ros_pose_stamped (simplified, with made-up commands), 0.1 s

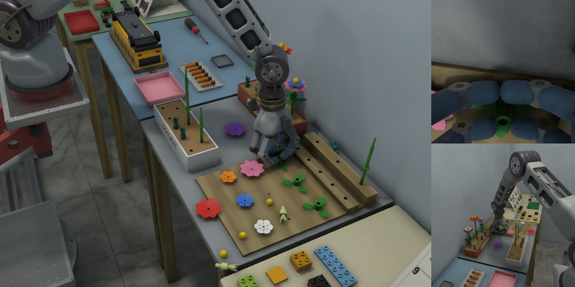R 763 -441 14, 3 -16 -99, 98 18 0, 0, tips 18 -10 128, 18 6 127, -18 13 130, -18 -14 130. Base. Camera 282 -1105 734, 33 69 -64, 90 -43 0
pose: {position: {x: 0.7628, y: -0.4409, z: 0.0136}, orientation: {x: 0.638, y: 0.766, z: -0.052, w: 0.064}}
gripper: {position: 0.0000}
thumb: {thumb_x: 0.0183, thumb_y: -0.0098, thumb_z: 0.1282}
index: {index_x: 0.0184, index_y: 0.0059, index_z: 0.1269}
middle: {middle_x: -0.0184, middle_y: 0.0132, middle_z: 0.1301}
ring: {ring_x: -0.0184, ring_y: -0.0136, ring_z: 0.1304}
base: {forward: 0.0000, left: 0.0000, turn_left: 0.000}

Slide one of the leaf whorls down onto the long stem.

pose: {position: {x: 0.7628, y: -0.4409, z: 0.0195}, orientation: {x: 0.638, y: 0.766, z: -0.052, w: 0.064}}
gripper: {position: 0.0040}
thumb: {thumb_x: 0.0183, thumb_y: -0.0118, thumb_z: 0.1302}
index: {index_x: 0.0184, index_y: 0.0119, index_z: 0.1299}
middle: {middle_x: -0.0184, middle_y: 0.0112, middle_z: 0.1301}
ring: {ring_x: -0.0184, ring_y: -0.0116, ring_z: 0.1304}
